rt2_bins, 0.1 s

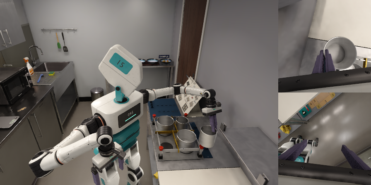R 330 -330 311, 0 0 -100, 0 -100 0, 128. L 565 407 249, 38 -18 -91, -46 -89 -1, 6. Base. Camera 781 -631 1046, -58 66 -47, 75 66 -1

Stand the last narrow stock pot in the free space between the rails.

0 128 128 128 128 128 128 0 119 121 128 128 127 114 255 128 128 128
